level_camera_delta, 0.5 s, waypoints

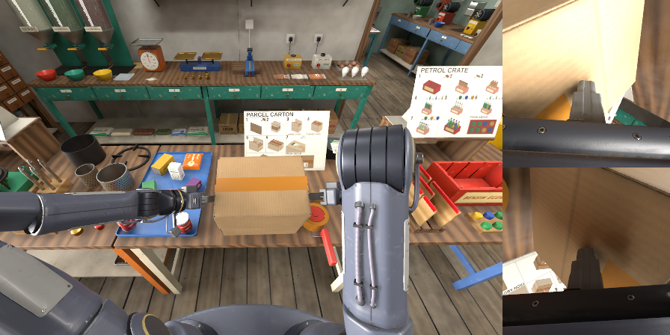R 190 565 425, -73 55 41, -68 -56 -47, 0. L -125 568 416, 69 55 47, -72 56 41, 0. Base. Head 0 45. Camera 1594, 0 71 71, 100 0 0

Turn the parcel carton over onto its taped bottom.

R495480488552484515500 L503478488553517490500 B500500500
